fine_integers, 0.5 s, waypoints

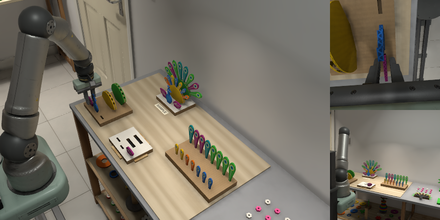R 389 263 51, 0 0 -100, -100 1 0, 18. Camera 12 -855 971, 43 62 -65, 82 -58 0
38934,26347,5124,22097,-22291,33,1843

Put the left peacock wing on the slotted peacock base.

38932,26347,5224,22118,-22290,49,643
